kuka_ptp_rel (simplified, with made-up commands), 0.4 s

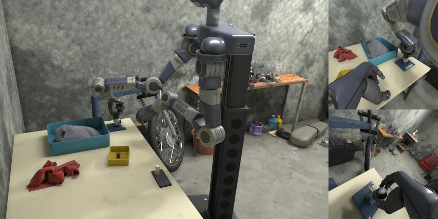R joints -9 49 13 38 -34 -115 138, 515 -257 876, 0 0 -100, -79 -61 0, 30, tips 16 24 124, 24 70 125, 5 68 125, -10 43 56, -22 42 51. L joints -79 -8 25 109 161 60 -105, 351 -81 911, 5 -51 -86, -100 -10 0, 21, tips 14 -22 125, 15 -72 125, 6 -43 74, -10 -40 66, -21 -39 59. Torso joints 672. Base. Camera 401 1377 1602, -10 -91 -39, -99 10 3

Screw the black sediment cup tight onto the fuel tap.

R: PTP_REL {A1 -1.30, A2 -7.70, A3 -6.78, A4 12.35, A5 -1.84, A6 2.63, A7 -18.05}
R: GRIP(43.5)
R: SET_thumb({thumb_x -0.4, thumb_y -8.5, thumb_z -0.3})
R: SET_index({index_x 0.2, index_y 5.7, index_z -0.1})
R: SET_middle({middle_x 0.4, middle_y 6.6, middle_z 0.2})
R: SET_ring({ring_x 0.8, ring_y -1.5, ring_z 3.2})
R: SET_little({little_x -0.5, little_y -0.6, little_z 2.2})
L: PTP_REL {A1 -0.04, A2 -0.06, A3 -0.07, A4 0.07, A5 -0.09, A6 0.04, A7 0.12}
